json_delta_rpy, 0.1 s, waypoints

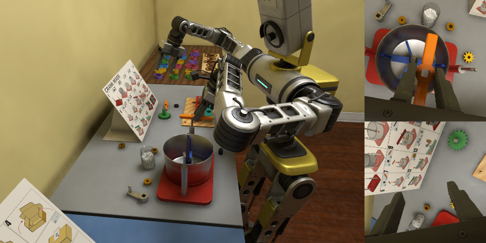R 408 -388 299, 37 1 -93, -89 -30 -36, 64. L 345 2 260, 44 -16 -89, -33 -94 0, 26. Base. Camera 544 762 705, -16 -84 -52, -98 19 0

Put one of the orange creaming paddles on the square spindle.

{"right": {"position": {"x": -0.2, "y": -0.4, "z": 0.0}, "rotation": {"roll": 0.3, "pitch": 0.0, "yaw": -0.1}}, "left": {"position": {"x": -0.1, "y": -0.3, "z": 0.2}, "rotation": {"roll": 0.1, "pitch": 0.0, "yaw": 0.0}, "grip": 0.00}, "base": {"forward": 0.0, "left": 0.0, "turn_left": 1.8}}
